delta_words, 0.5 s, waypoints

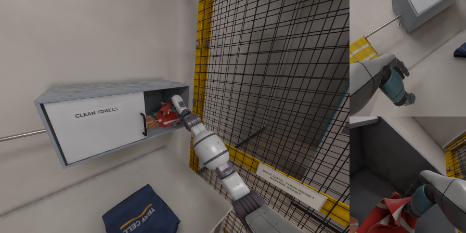R -37 235 834, -47 25 85, -12 -97 22, 4, tips 20 38 152, 31 62 155, 4 62 155. L -577 624 87, -19 88 43, 35 47 -81, 60, tips 21 -18 153, 30 -99 154, 6 -98 155. Base. Head -18 22. Camera 798, 0 37 93, 100 0 0

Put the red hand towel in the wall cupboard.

R left 77 down 30 away 112 tipnear 17 cw 3 tipright 11 close 4t504531489i498476489m502487493 L right 0 open 1t500501500i500500500m500499500 B500500500
